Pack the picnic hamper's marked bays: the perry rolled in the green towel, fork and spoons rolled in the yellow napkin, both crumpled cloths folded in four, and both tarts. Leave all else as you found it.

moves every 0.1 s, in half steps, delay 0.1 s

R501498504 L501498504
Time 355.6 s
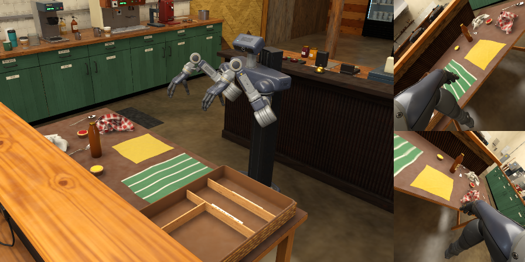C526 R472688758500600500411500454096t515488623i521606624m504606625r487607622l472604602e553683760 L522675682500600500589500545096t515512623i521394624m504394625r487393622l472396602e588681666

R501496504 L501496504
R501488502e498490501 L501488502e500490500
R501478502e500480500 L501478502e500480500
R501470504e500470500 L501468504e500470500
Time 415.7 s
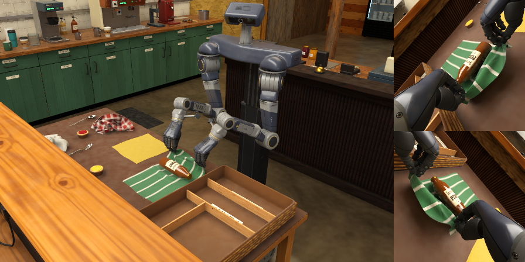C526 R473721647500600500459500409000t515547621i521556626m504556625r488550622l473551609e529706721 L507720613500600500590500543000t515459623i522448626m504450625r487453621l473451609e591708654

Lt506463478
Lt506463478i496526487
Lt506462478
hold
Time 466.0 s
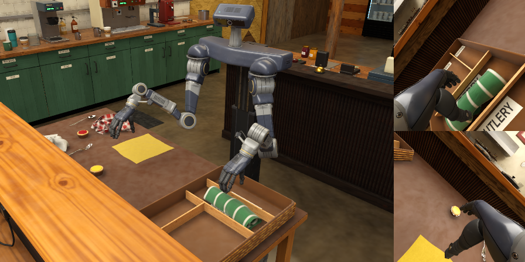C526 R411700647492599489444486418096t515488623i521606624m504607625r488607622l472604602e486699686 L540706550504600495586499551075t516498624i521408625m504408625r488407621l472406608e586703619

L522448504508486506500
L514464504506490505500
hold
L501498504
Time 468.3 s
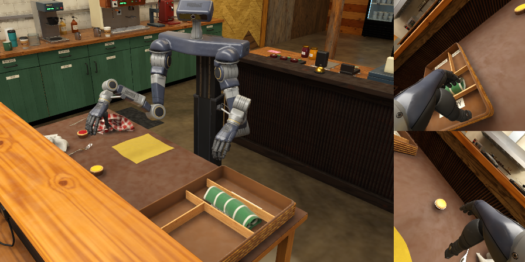C526 R374700658496599487469486406096t515488623i521606624m504607625r488607622l472604602e433698717 L528697603500600500562500579075t516498624i521408625m504408625r488407621l472406608e551700677

B497443531
B497448528
B498454525
B498461521
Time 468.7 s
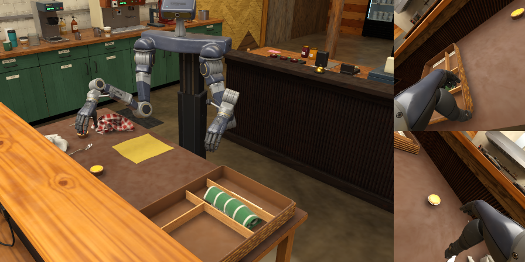C526 R362700659497599487477486404096t515488623i521606624m504607625r488607622l472604602e419698722 L521697617500600500555500584075t516498624i521408625m504408625r488407621l472406608e539700691

B498469517
B498478512
B499486508
hold
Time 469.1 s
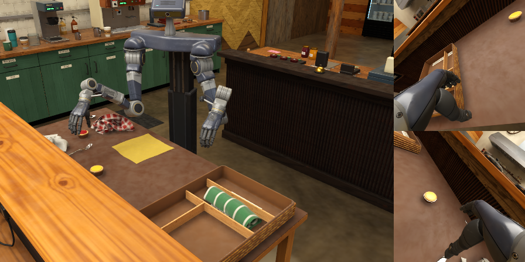C526 R354700659498599486482486403096t515488623i521606624m504607625r488607622l472604602e408698726 L515697626500600500550500586075t516498624i521408625m504408625r488407621l472406608e530700701

hold
hold
hold
hold
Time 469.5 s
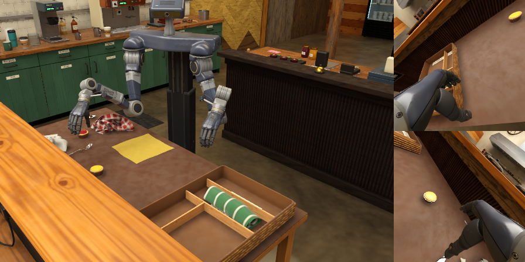C526 R354700659498599487483486402096t515488623i521606624m504607625r488607622l472604602e407699726 L515697627500600500550500587075t516498624i521408625m504408625r488407621l472406608e529700702

hold
R490500530499516498500t500508501i500488501m500491499r500491500l500494503
R485502555501532498500t500511501i500484501m500487499r500488500l500491505
R484502563503536497500t500512501i500487501m500488500r500488500
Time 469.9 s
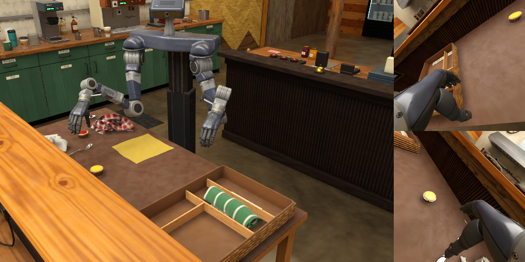C526 R353700661498599487478486403096t515490624i521602625m504604625r488605622l472603603e408699727 L515697627500600500550500587075t516498624i521408625m504408625r488407621l472406608e529700702

R482502564503536497500t500512500i500488500m499487501r500488500l501495502
R481502562501536498500t499512500i500488500m499487501r500488500l501491503
R481502562501536498500t500512500i500490500m500488500r500488500l500492502
R482504564503536497500t500512500i500488500m500488500r500488500l500486501
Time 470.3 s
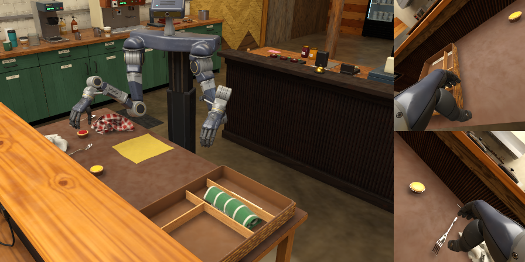C526 R349701675496599489452488413063t515506624i521583626m504587626r488587622l473593608e410703736 L515697627500600500550500587075t516498624i521408625m504408625r488407621l472406608e529700702

R481504562503536497500t500510500i500493500m500487500r500488500l500487500
R481502562503536497500t500509500i500494500m500495500r500495500l500488500
R482502564503536497500t500502500i500496500m500495500r500495500l500494500
R481502562501536498500t500503500i500497500l500497500
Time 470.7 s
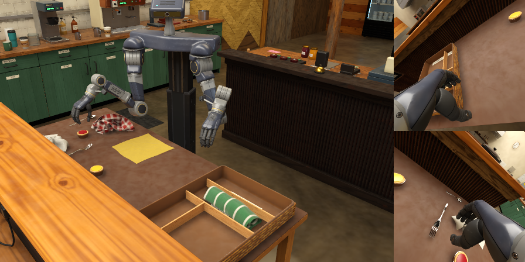C526 R345701691496600492426492433037t515520625i521572626m504573626r488574622l472575609e411706744 L515697627500600500550500587075t516498624i521408625m504408625r488407621l472406608e529700702

R481504562501536498500i500498499m500498499r500497500l500499500
R482504564503536497500t501511498i500494499m500497499
R482502564503536497500t500502500i500501500m501500500
R481502562503536497500m500500501
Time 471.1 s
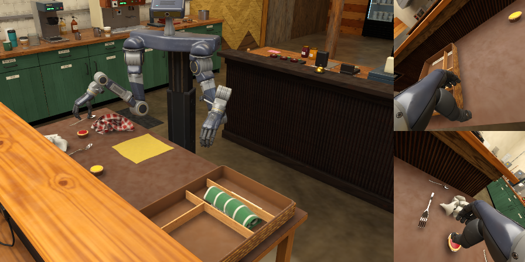C526 R341702703496600495412494453029t515524624i521568625m504570625r488571622l472573609e411707748 L515697627500600500550500587075t516498624i521408625m504408625r488407621l472406608e529700702

R481504562503536497500
R481504562501536498500i500501500e504500499
R481502562501536498500e503498495
R483502562503536497500m500500499
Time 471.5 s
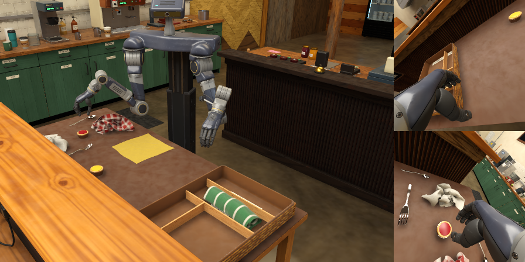C526 R337703716497600497402497479031t515524625i521570625m504570626r488571622l472573609e411707750 L515697627500600500550500587075t516498624i521408625m504408625r488407621l472406608e529700702

R482504564503536497500
R478506565503536497500
R475508568501536498500
R471512571501536498500
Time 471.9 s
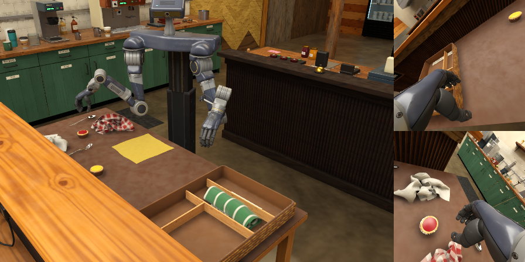C526 R332704730499600499400499507031t515524625i521570625m504570625r488571622l472573609e411707749 L515697627500600500550500587075t516498624i521408625m504408625r488407621l472406608e529700702

R468516574502536499500
R463518578500538500500
R462520581500538500500
R460522583501536502500
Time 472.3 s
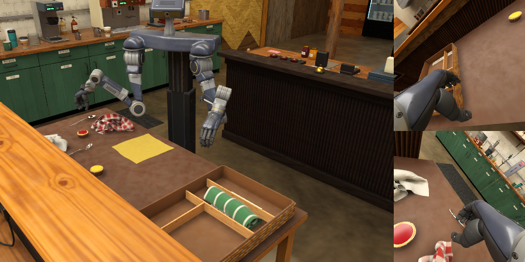C526 R324708749500600500408500539031t515524625i521570625m504570625r488571622l472573609e407706743 L515697627500600500550500587075t516498624i521408625m504408625r488407621l472406608e529700702

R460522583501536502500
R460522581500538500500
R462520574500534500500
R477512547502520501500
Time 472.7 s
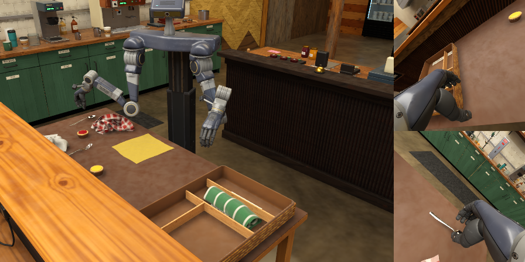C526 R316712765500600499421501561031t515524625i521570625m504570625r488571622l472573609e401704738 L515697627500600500550500587075t516498624i521408625m504408625r488407621l472406608e529700702

hold
R501498502
hold
hold
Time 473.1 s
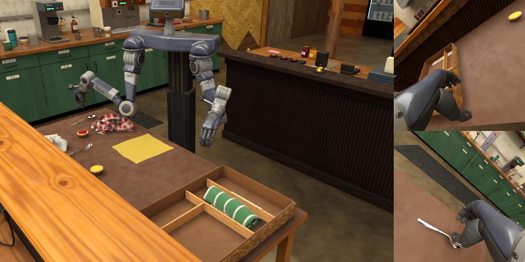C526 R313714771500600500426500568031t515524625i521570625m504570625r488571622l472573609e397703736 L515697627500600500550500587075t516498624i521408625m504408625r488407621l472406608e529700702

hold
R500500500
hold
R502500499
hold
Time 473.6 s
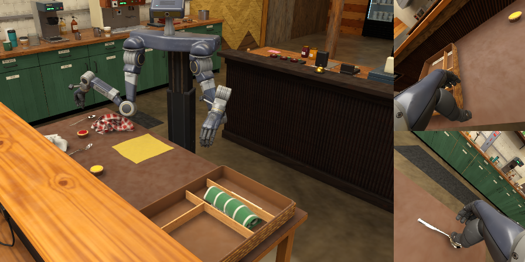C526 R313714770500600500426499567031t515524625i521570625m504570625r488571622l472573609e397703736 L515697627500600500550500587075t516498624i521408625m504408625r488407621l472406608e529700702

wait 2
Rt500499500i500502501
Rt500491501i501510502m500506501r500495498l500498500
Rt500479502i502519502m501518503r501478485l503485496
Rt500470499i502528499m502529501r502472467l507469479
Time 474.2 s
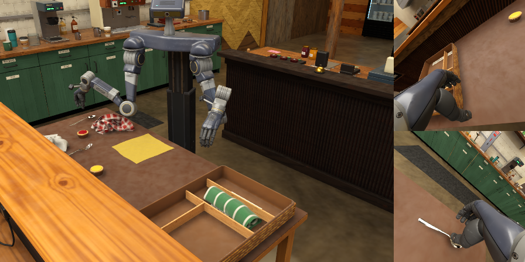C526 R313714770500600500426500567042t515518625i521577627m504573626r488567620l472571609e398703736 L515697627500600500550500587075t516498624i521408625m504408625r488407621l472406608e529700702

Rt500474497i502525497m502529499r502478454l507470461
Rr501493465l504485461
Rr500499481l500498477
Rl500500492
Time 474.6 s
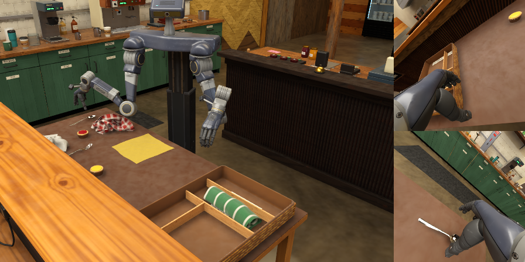C526 R313714770500600500426500567096t515489623i524605624m506605626r490540571l479538567e398703736 L515697627500600500550500587075t516498624i521408625m504408625r488407621l472406608e529700702

Rr500500498l500500498
R501504502t500507501i500492501m500492500r500500498l500500496
R501512502500502500500t500511501i500489501m500488500
R501518502500504500500t500513501i500487501m500489500
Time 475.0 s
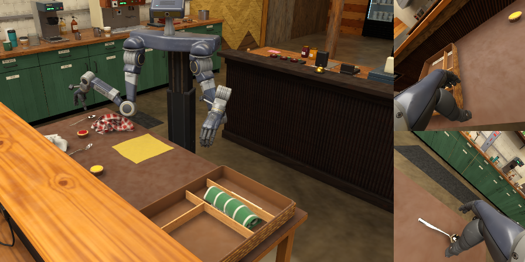C526 R313715770500600500426500568093t515492624i523600626m506601626r490540567l478539561e398703736 L515697627500600500550500587075t516498624i521408625m504408625r488407621l472406608e529700702

R501520502500504500500t500512500i500489500m500489500
R502520499498504501500t500512500i500489500m500488500
R502520499498504501500t500512500i500490500m500488500
R502520499500504500500t500512500i500489500m500488500
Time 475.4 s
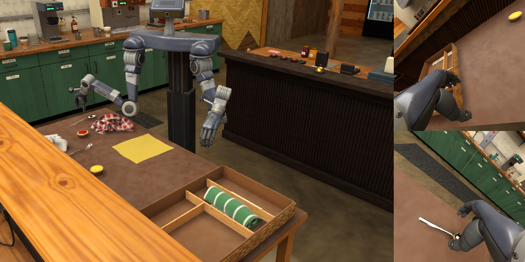C526 R313719770500600500428500570062t515508624i523585626m506586626r490540566l478539560e400704738 L515697627500600500550500587075t516498624i521408625m504408625r488407621l472406608e529700702

R502520499500504500500t500511500i500489500m500488500e509502502
R501518502500504500500t500509500i500488500m500487500e509502502
R500518500t500509500i500494500m500494500
R502520501500502500500t500503500i500495500m500495500
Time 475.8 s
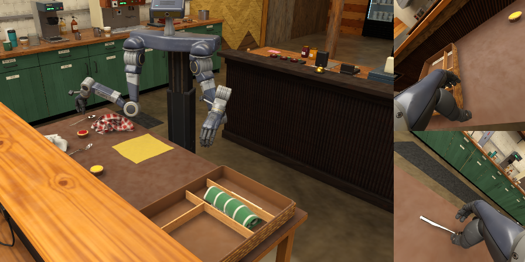C526 R314723769500600500431500572034t515521625i524571626m506570626r490540566l478539560e403705740 L515697627500600500550500587075t516498624i521408625m504408625r488407621l472406608e529700702

R501518502t500503500
R501516502t500503499i500496499m500497499
R501518502t501509498i500495499m500495498r500501498l501501498
R501518502t500501500i501500500m501500500r500501500l501500500
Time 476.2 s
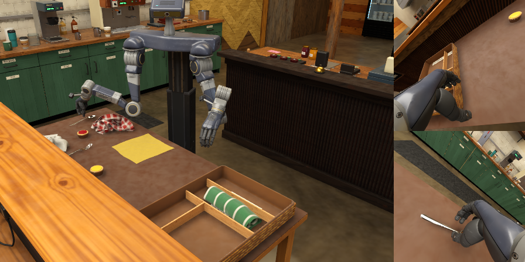C526 R314728769499600500431499572025t515526624i523566625m506567625r490540566l478539560e405706743 L515697627500600500550500587075t516498624i521408625m504408625r488407621l472406608e529700702

R501518502i500502501
R500516500i500502500m500503501r500500501l500500501
R500516500
R501516502
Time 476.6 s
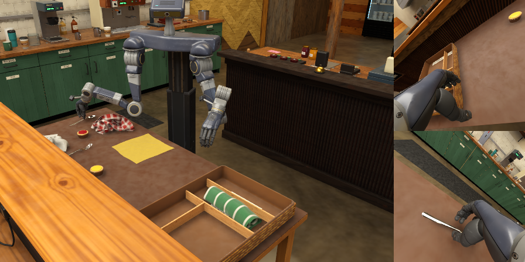C526 R314732769500600500431500572025t515527624i524567625m506567625r490540566l479539560e407707746 L515697627500600500550500587075t516498624i521408625m504408625r488407621l472406608e529700702

R501512502
R501508502
R501508502
R501508502
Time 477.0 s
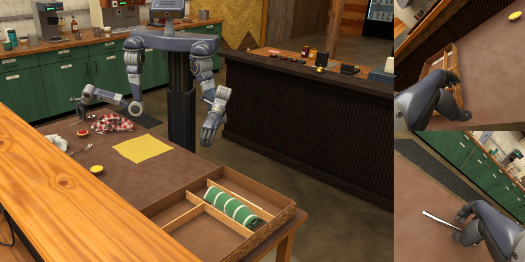C526 R314734769500600500431500572026t515526624i524567625m506568626r490540566l479539560e407707748 L515697627500600500550500587075t516498624i521408625m504408625r488407621l472406608e529700702

R501508502
R501506502
hold
hold
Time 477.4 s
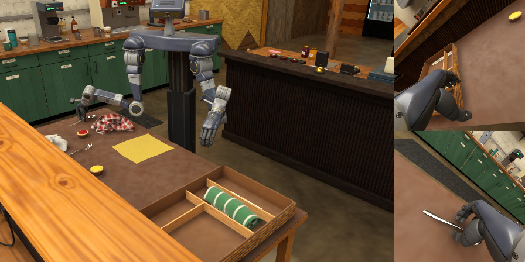C526 R314736769500600500431500572026t515526624i524567625m506568626r490540566l479539560e408707749 L515697627500600500550500587075t516498624i521408625m504408625r488407621l472406608e529700702

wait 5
Rt500506500i500496500m500495500
hold
Rt500505500i500496500m500494500
Rt500504500i500496500m500494500
Rt500504500i500496500m500494500
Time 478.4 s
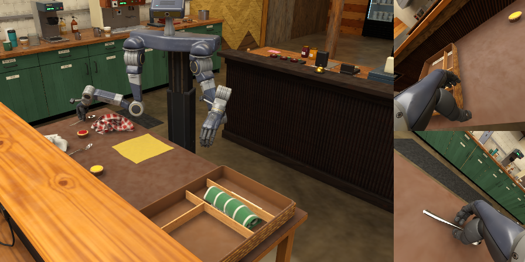C526 R314736769500600500431500572015t515532624i524562625m506562626r490540566l479539560e408707749 L515697627500600500550500587075t516498624i521408625m504408625r488407621l472406608e529700702

Rt500504500i500496500m500494500
Rt500504500i500495500m500494500
Rt500505500i500495500m500494499
Rt500500499i500495500m500499499
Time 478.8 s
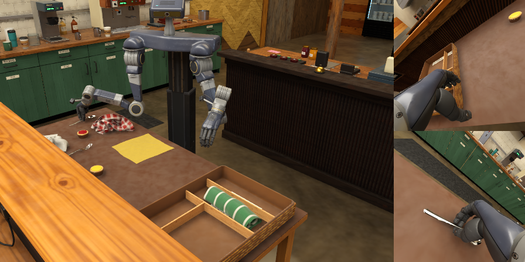C526 R314736769500600500431500572005t515536625i524557625m506555626r490540566l479539560e408707749 L515697627500600500550500587075t516498624i521408625m504408625r488407621l472406608e529700702

Rt500500499
Rt501510497i499497499m500495498r500500499l500500499
Rt502518494i498495497m499491496r500500497l500500497
Rt502523492i498493496m499489495l501500497
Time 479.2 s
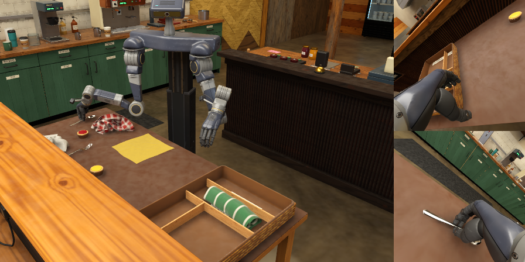C526 R314736769500600500431500572003t515537624i524555626m506554626r490540566l478539559e408707749 L515697627500600500550500587075t516498624i521408625m504408625r488407621l472406608e529700702

Rt502521492i498491496r500500497
Rr500500497l501501497
Rt502519493i498490496m499489495
Rr500500497l500500498
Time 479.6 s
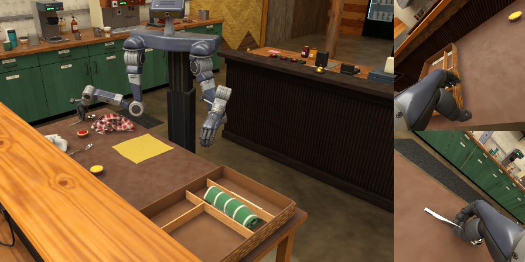C526 R314736769500600500431500572000t515539624i524556625m506553626r490540561l479540556e408707749 L515697627500600500550500587075t516498624i521408625m504408625r488407621l472406608e529700702

Rr500501497l500500498
Rl500500498
Rt501510495i499495498m500495497r500501497l500501498
R501496502t500502499i499498500m501499499l500501498
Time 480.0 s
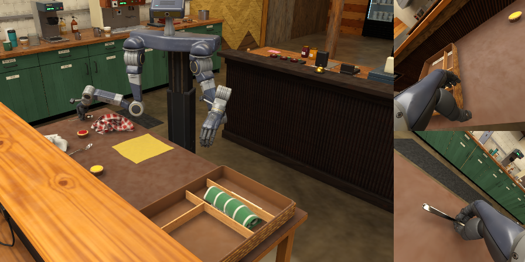C526 R314736769500600500431500572000t516545622i523553624m505549624r490541558l479540553e408707749 L515697627500600500550500587075t516498624i521408625m504408625r488407621l472406608e529700702

R501488502r500501498
R501478502l500501499
R502474501t500504499i500498499r499501499
R504472501r499501499
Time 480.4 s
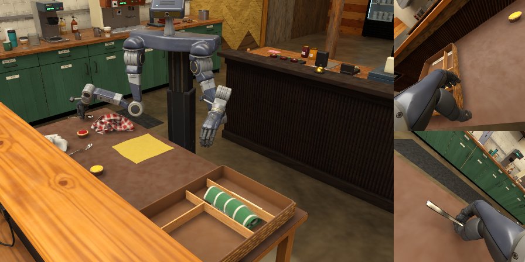C526 R314732769500600500431500572000t516543623i523553625m506550624r490542556l478542551e407707747 L515697627500600500550500587075t516498624i521408625m504408625r488407621l472406608e529700702

R504472499
R502478499r500501500
hold
hold
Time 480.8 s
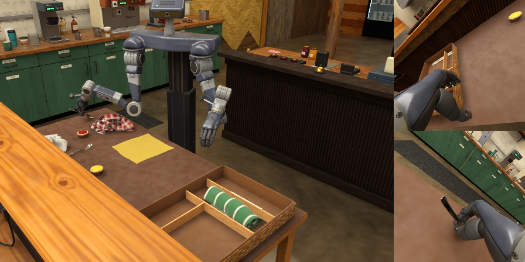C526 R314727769500600500431500572000t516544623i523553625m506550624r490543556l478542551e406706744 L515697627500600500550500587075t516498624i521408625m504408625r488407621l472406608e529700702

hold
R499506502
R499514502
R501520502
R501520502
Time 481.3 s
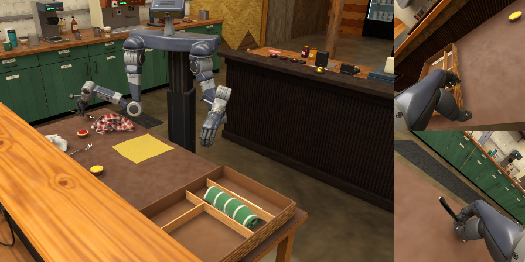C526 R314729769500600500431500572000t516544623i523553625m506550624r490543556l478542551e406706745 L515697627500600500550500587075t516498624i521408625m504408625r488407621l472406608e529700702

R499518504
R499516502
R501514502
R501512502
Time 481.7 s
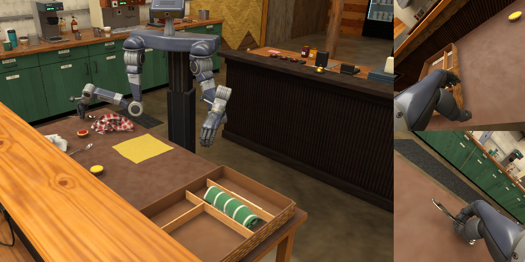C526 R314733769500600500431500572000t516544623i523553625m506550624r490543556l478542551e407707748 L515697627500600500550500587075t516498624i521408625m504408625r488407621l472406608e529700702

R501510502
R501510502
hold
hold
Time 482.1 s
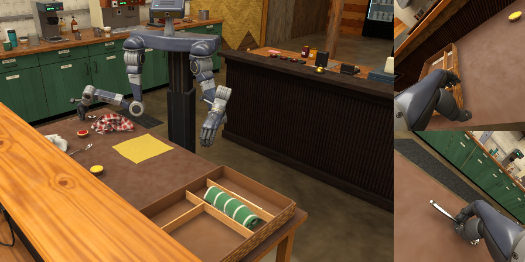C526 R314736769500600500431500572000t516544623i523553625m506550624r490543556l478542551e408707750 L515697627500600500550500587075t516498624i521408625m504408625r488407621l472406608e529700702

hold
R501500502t500503499i499499500m500499500r500500501
Rt499495500i500505500m500506500r500499502l500500502
Rt499486501i501511501m500514501r500499505l501497505
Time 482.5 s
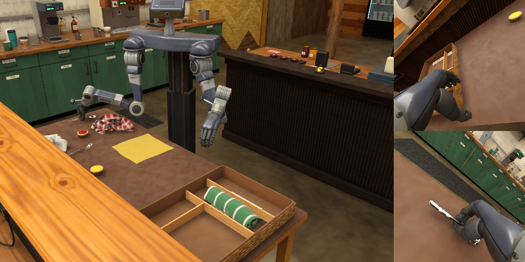C526 R314736769500600500431500572000t516543623i523554625m506551625r490543556l478542551e408707750 L515697627500600500550500587075t516498624i521408625m504408625r488407621l472406608e529700702

Rt499483502i501513501m500516501r500498505l501497507
hold
Rr500500502l500500504
Rt500498500r500500502
